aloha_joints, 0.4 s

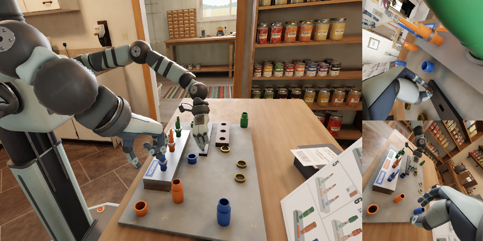R joints 134 46 47 79 43 -43 -95, 563 -271 219, -2 2 -100, 58 81 0, 31, tips 12 18 104, 20 61 105, 5 62 105, -9 34 55. L joints 106 2 14 54 -29 -37 -73, 629 41 39, 21 0 -98, 1 100 0, 1, tips 13 -29 104, 13 -48 105, 6 -37 60, -8 -34 53. Torso joints 727. Base. Camera 717 -565 460, -23 86 -45, 97 22 -8
[1.851, 0.042, 0.246, 0.948, -0.514, -0.649, -1.281, 0.01, 0.013, -0.029, 0.104, 0.013, -0.048, 0.105, 0.006, -0.037, 0.060, -0.008, -0.034, 0.053, 2.335, 0.806, 0.814, 1.385, 0.756, -0.752, -1.650, 0.39, 0.012, 0.018, 0.104, 0.020, 0.061, 0.105, 0.005, 0.062, 0.105, -0.009, 0.034, 0.055, 0.727, 0.000, 0.000, 0.000]

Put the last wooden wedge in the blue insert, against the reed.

[1.868, 0.043, 0.245, 0.962, -0.515, -0.651, -1.277, 0.01, 0.014, -0.035, 0.103, 0.014, -0.042, 0.103, 0.006, -0.037, 0.057, -0.008, -0.034, 0.051, 2.335, 0.806, 0.814, 1.386, 0.756, -0.752, -1.650, 0.39, 0.012, 0.017, 0.104, 0.020, 0.061, 0.105, 0.005, 0.062, 0.105, -0.009, 0.034, 0.056, 0.727, 0.000, 0.000, 0.000]
